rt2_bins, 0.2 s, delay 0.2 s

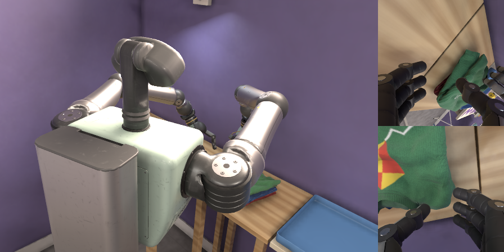R 693 -137 116, 7 -5 -100, 49 87 0, 33, tips 0 -25 144, 23 26 146, 0 26 146, -23 25 146. L 681 39 94, -2 -62 -78, 36 -74 58, 43, tips 0 31 145, 23 -30 147, 0 -30 147, -23 -30 147. Base. Camera -461 -381 788, 82 38 -43, 45 -89 6

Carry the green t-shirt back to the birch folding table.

0 128 128 126 128 128 128 194 128 126 128 128 127 128 128 127 128 128 128 128 138 119 120 117 112 111 160 128 129 128 128 128 128 128 128 128 128 127 128 128 128 128
